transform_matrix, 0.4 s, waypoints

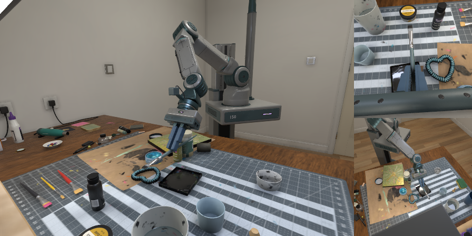R 533 -435 123, 46 -46 -76, -70 -72 1, 8. Camera 1035 -483 344, -96 13 -25, 14 99 -5
matrix: 0.552 -0.697 0.459 0.533 -0.523 -0.717 -0.460 -0.435 0.650 0.014 -0.760 0.123; gripper: 0.008

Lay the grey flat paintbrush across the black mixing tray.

matrix: 0.595 -0.629 0.500 0.550 -0.472 -0.777 -0.416 -0.416 0.650 0.012 -0.760 0.064; gripper: 0.005
